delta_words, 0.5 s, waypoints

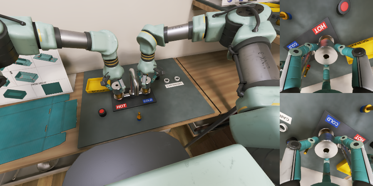R 34 432 430, 0 100 -1, -97 0 -26, 49, tips 0 -32 146, 28 15 146, -29 18 146. L -120 431 390, 0 100 0, -97 0 -25, 49, tips 0 32 146, 28 -17 146, -27 -16 146. Base. Head -14 51. Camera 1442, 0 78 63, 100 0 0

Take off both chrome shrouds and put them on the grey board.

R right 9 up 57 near 30 tipaway 0 close 15t500522491i474485487m527484487 L right 1 up 49 near 38 cw 5 close 15t500478492i473517487m525515488 B500500500 E501500
